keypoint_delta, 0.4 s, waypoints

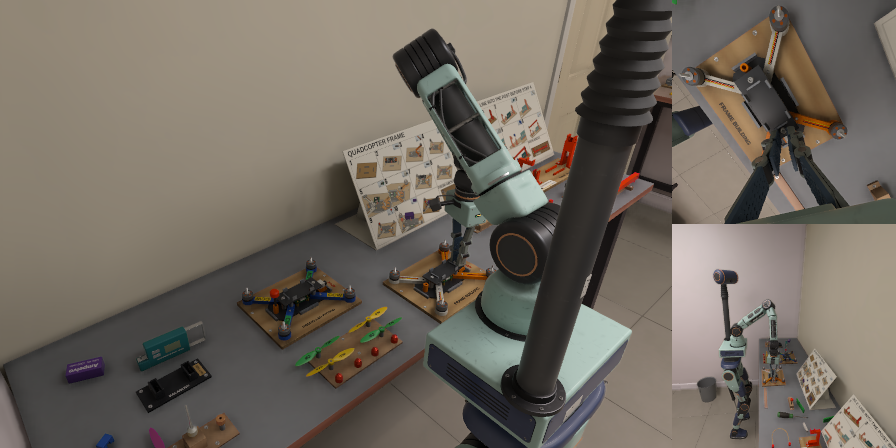R 314 768 1067, 0 100 0, -41 0 91, 13. Base. Camera 833, -1 53 85, 100 1 0

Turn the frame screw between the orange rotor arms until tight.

R497500503508500513493500488 B500500500
